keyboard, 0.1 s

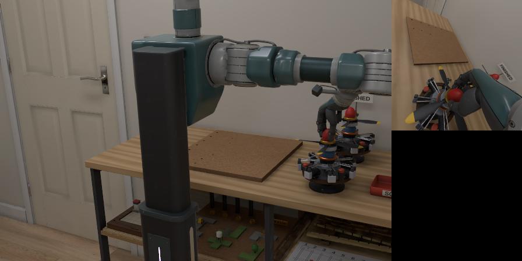R 397 515 1517, -2 100 -1, -22 0 98, 29, tips 16 23 124, 24 65 126, 7 68 125, -10 41 58, -22 41 53. Base. Camera 695, -1 30 95, 100 5 0

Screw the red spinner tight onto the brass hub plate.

> e8 x15 thumb -1 1 -1 index 0 1 1 little 0 1 -2
